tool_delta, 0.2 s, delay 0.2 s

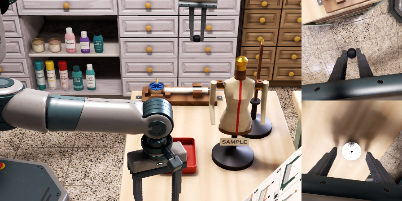R 2 877 861, 0 100 0, -95 0 -31, 80. L 149 780 1576, 0 100 0, -99 0 15, 24. Camera 924, -1 55 83, 100 2 0

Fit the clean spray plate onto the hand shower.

R500499530501499500500 L500500500500500500476
